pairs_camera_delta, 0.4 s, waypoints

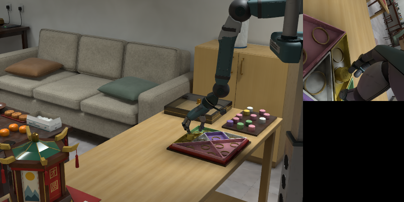R 202 135 1964, 1 81 59, -99 9 -11, 39, tips 15 20 125, 22 73 126, 4 74 125. Base. Camera 834, 1 -94 -33

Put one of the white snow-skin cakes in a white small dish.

position x=+25 y=-52 z=+41 rotation rx=-1.1 ry=+8.2 rz=+3.2 thumb thumb_x=+0 thumb_y=+0 thumb_z=+0 index index_x=-1 index_y=+0 index_z=-1 middle middle_x=+0 middle_y=+0 middle_z=+0 | base forward=+0 left=+0 turn_left=+0.0
